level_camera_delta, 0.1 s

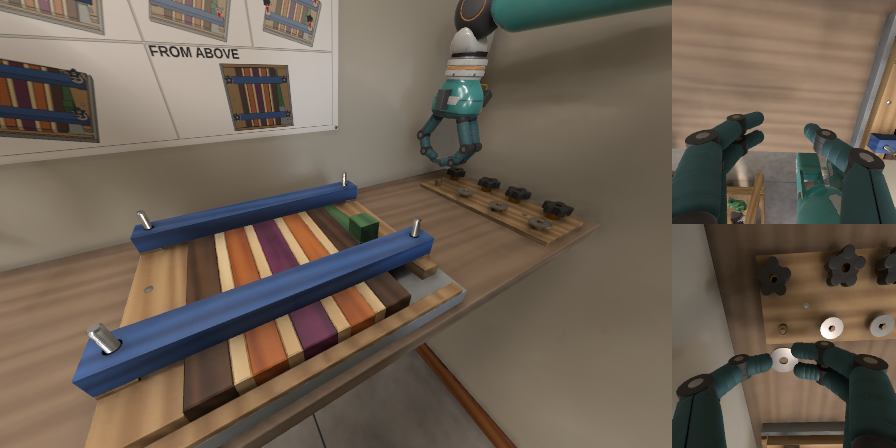R 215 149 459, -1 100 1, 47 1 -88, 19, tips 0 -20 130, 12 15 130, -12 17 131. L -351 79 44, 0 100 1, 89 -1 46, 44, tips 0 31 145, 12 -30 147, -12 -30 146. Base. Head -22 33. Camera 210, 0 55 84, 100 0 0

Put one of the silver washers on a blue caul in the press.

R461473478499500500485t500502499i500499500m500497499 L500500500500500500501t500500500i500500500m500500500 B500500500
